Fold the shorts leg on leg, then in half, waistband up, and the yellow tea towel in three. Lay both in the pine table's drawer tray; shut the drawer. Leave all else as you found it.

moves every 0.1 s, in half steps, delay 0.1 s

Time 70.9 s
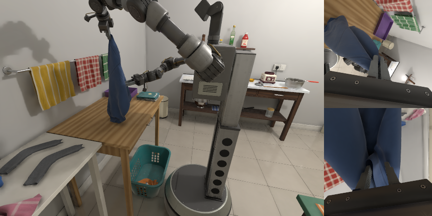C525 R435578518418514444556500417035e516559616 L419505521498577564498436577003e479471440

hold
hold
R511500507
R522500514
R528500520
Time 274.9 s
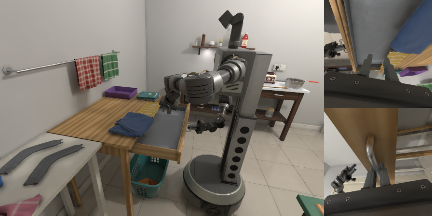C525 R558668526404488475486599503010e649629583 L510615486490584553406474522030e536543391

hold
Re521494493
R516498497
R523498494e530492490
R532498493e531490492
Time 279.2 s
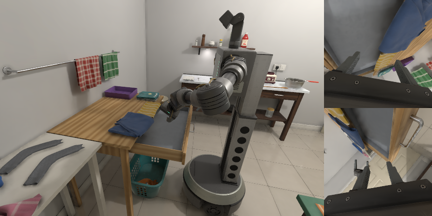C525 R567629537433540437561578486044e652617634 L504622480462573557420444519090e546549384

R401500470506506504500 L481522481504498530500
R398506463508506510500 L482520483505498528500
R398508461508506510500 L482520483505498528500
R398510461506506511500 L482520483503498528500
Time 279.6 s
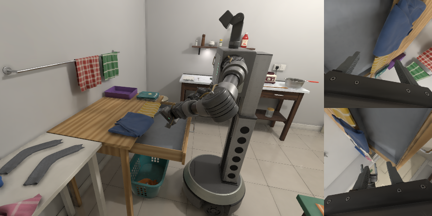C525 R547629531430541441558580486044e633625625 L500626476448563558432428516090e553554381

R398512463508506510500 L480522484503498527500
R400514462508508512500 L476524485505498526500
R402516462509510514500 L473530484505498528500
R405528463510514518500 L469538483503498528500
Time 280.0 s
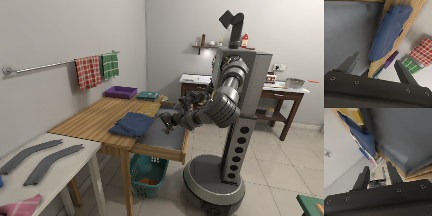C525 R529631524425539446553584487044e619629611 L496630473438552558445418514090e555560381

R408538466512518521500 L464544481503498527500
R411550469512520523500 L457548485505498526500e483552531
R419554473512520521500 L455548486504500524500
R435550478508518518500 L461544490503500520500
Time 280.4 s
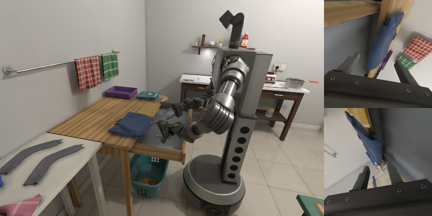C525 R508639516414530459537592489044e611631593 L488640469428536559463408511090e554570385

R455540486506512513500 L471534491501498515500
R478522493504508507500 L484518497501498508500
R494508500
hold
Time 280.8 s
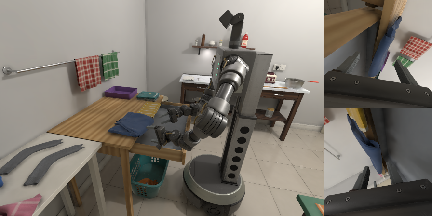C525 R499646512409524467529595490044e606629582 L482646468425529559471405510090e552578391

R501502502500500500500
hold
hold
hold
R494504502501500502540 L492502503501500502486
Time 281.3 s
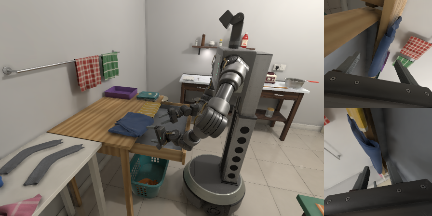C525 R500646513409524467529595490044e606629582 L483646468425529559471405510090e552578391

R488508502 L486504507501500504500
R475514502501500504500 L475508515502500506500
R466514501501500504500 L469510519502500506500
R460510501501500504500 L465508521502500506500
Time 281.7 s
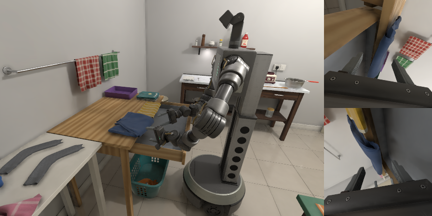C525 R497648513408523467528596490077e604629581 L480647469424527560473404510076e550580393

R458502500501500504500 L466502518
R458500500501500504500 L470500517501500502500
R458498500501500504500 L472498516501500502500
R458498500e454486501 L476498517
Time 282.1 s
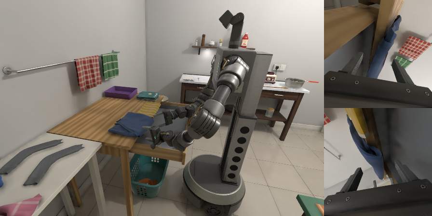C525 R489649513408521467525596491084e598627579 L473648473424524560476403509076e547584397

R460498499501500502500e449482507 L477498514501498502500
R465500502501500502500e456484507 L482500510
R475500500e469486502 L490500508
R487500500 L495500504
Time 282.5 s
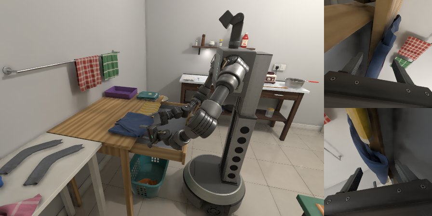C525 R481649512407519467523597491084e589624579 L468648476423523559477403508076e545585400

hold
hold
hold
R500500500500500500460 L502500499500500500460
R500500500500500500460 L502500499500500500460
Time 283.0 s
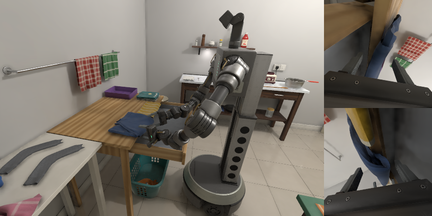C525 R479649512407519467523597492084e586623579 L468648476423523559477403508076e545585401

R500498500500500500460 L502500499500500500460
R501498502500500500460 L500500500500500500460
R501500502500500500460 L500500500500500500460
R500500500500500500490 L501500502500500500460
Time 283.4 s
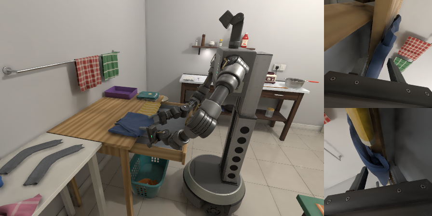C525 R479649512407519467523597492047e586623579 L468648476423523559477403508043e545585400

R500500500500500500490 L501500502500500500490
R500500500500500500490 L500500500500500500492
R500500500500500500490
R500500500500500500490 L500502500
